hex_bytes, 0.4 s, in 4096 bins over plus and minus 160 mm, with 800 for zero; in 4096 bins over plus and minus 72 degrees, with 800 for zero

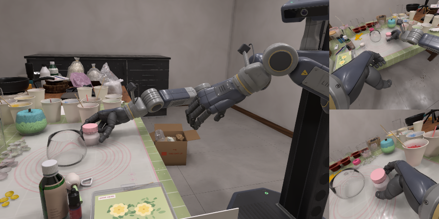R -232 295 676, -44 58 -68, -86 -7 50, 68, tips 15 5 124, 24 88 126, 6 89 125, -10 40 66, -21 39 59. L 119 195 584, -8 86 50, 99 0 15, 56, tips 15 -12 124, 21 -82 125, 4 -83 125, -13 -82 121, -27 -84 109. Camera 321, 1 28 96, 100 -2 0

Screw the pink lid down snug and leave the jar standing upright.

82D7A150A8008008003B68008008008008008008008008008008008008008008008008008008008008006AE800800800800800800800800800800800800800800800
